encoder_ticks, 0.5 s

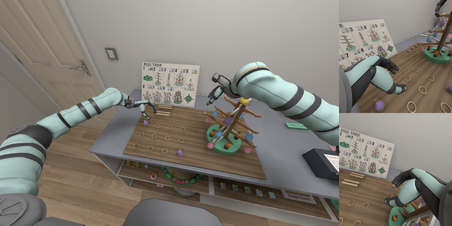R joints 71 52 -46 113 85 -99 126, 527 -91 276, 9 46 -88, 96 -29 -6, 40, tips 12 13 104, 20 65 105, 5 66 105. L joints 48 62 -44 91 121 -56 26, 522 185 148, -27 -59 -76, -92 39 2, 40, tips 13 -13 104, 20 -65 106, 5 -66 105. Torso joints 301. Base. Head 10 41. Camera 113 15 583, 70 13 -70, 17 -99 -1
2853,2641,1524,3328,3012,923,3479,40,12,13,104,20,65,105,5,66,105,2594,2748,1548,3078,3427,1413,2345,40,13,-13,104,20,-65,106,5,-66,105,301,0,0,2048,2157,2510

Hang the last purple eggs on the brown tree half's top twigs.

2765,2547,1421,3462,2836,863,3678,41,12,12,104,20,66,105,5,66,105,2590,2662,1592,2782,3521,1253,2040,40,13,-13,104,20,-65,106,5,-66,105,300,0,0,2048,2157,2510
